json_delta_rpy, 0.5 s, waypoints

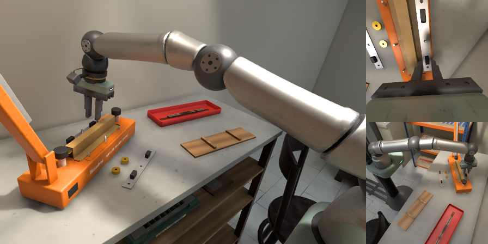R 765 184 112, 7 5 -100, 85 52 9, 22. Base. Camera 107 484 465, 59 -67 -45, -70 -71 13

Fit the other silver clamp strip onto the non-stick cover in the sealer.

{"arm": {"position": {"x": -71.4, "y": -48.7, "z": -1.2}, "rotation": {"roll": -1.5, "pitch": 1.8, "yaw": 0.0}}, "base": {"forward": -0.2, "left": 0.0, "turn_left": 0.0}}
